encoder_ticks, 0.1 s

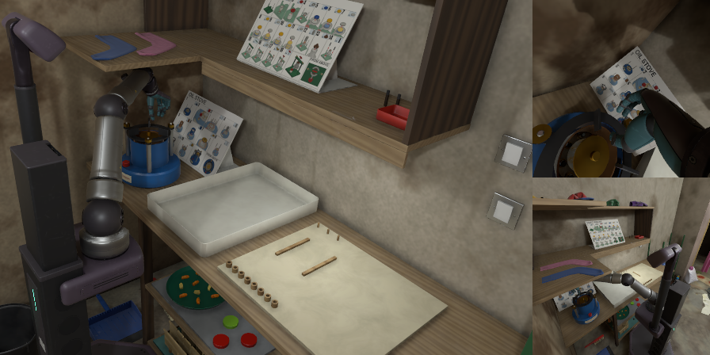R joints -57 46 -17 42 -1 58 22, 542 527 252, 0 0 -100, 89 45 0, 40, tips 16 19 124, 23 74 125, 7 74 125, -10 40 66, -21 39 60. Torso joints 566. Base. Camera -425 -1172 1008, 61 64 -46, 75 -66 9
1405,2577,1855,2521,2038,2708,2295,40,16,19,124,23,74,125,7,74,125,-10,40,66,-21,39,60,566,0,0,2048

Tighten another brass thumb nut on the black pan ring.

1428,2549,1921,2556,2067,2672,2161,40,15,19,124,23,74,125,7,74,125,-10,40,66,-21,39,59,566,0,0,2048
